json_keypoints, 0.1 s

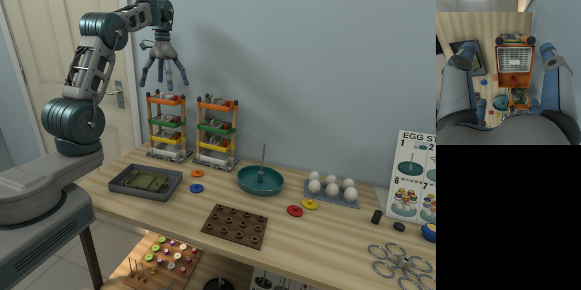R 651 -16 348, 0 0 -100, 71 -70 0, 160, tips 0 -92 158, 91 0 159, 0 91 158, -91 0 158. Base. Camera -196 -565 529, 85 30 -42, 36 -93 4
{"arm": {"points": [650.4, -15.5, 468.0, 586.8, 48.0, 347.8, 714.8, -79.1, 348.2], "thumb": [0.0, -91.9, 158.0], "index": [91.0, 0.0, 158.8], "middle": [0.0, 91.2, 158.5], "ring": [-91.0, 0.0, 158.2]}, "base": [0.0, 0.0, 0.000]}

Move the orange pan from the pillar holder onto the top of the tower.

{"arm": {"points": [610.3, -13.7, 486.9, 546.4, 49.9, 366.9, 674.4, -77.2, 366.9], "thumb": [0.0, -92.6, 157.8], "index": [93.0, 0.0, 157.8], "middle": [0.0, 93.2, 157.5], "ring": [-93.0, 0.0, 157.2]}}
